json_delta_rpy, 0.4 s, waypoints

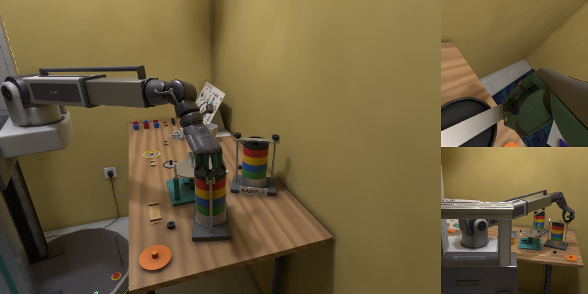R 481 -664 1018, -1 1 -100, 16 -99 -1, 20, tips 17 31 121, 24 67 123, 6 64 122, -8 31 76, -17 31 67. Base. Camera 204 -1240 1376, 43 80 -40, 88 -48 0

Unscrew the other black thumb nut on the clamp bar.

{"arm": {"position": {"x": 0.3, "y": -2.7, "z": 0.8}, "rotation": {"roll": 0.1, "pitch": -0.7, "yaw": 46.3}, "grip": 0.05, "thumb": {"thumb_x": -0.2, "thumb_y": 15.4, "thumb_z": -5.9}, "index": {"index_x": -1.0, "index_y": -8.5, "index_z": -2.0}, "middle": {"middle_x": 0.0, "middle_y": -9.1, "middle_z": -3.0}, "ring": {"ring_x": 0.1, "ring_y": -1.5, "ring_z": -6.0}, "little": {"little_x": 1.4, "little_y": -1.1, "little_z": -6.5}}, "base": {"forward": 0.1, "left": 0.0, "turn_left": 0.0}}
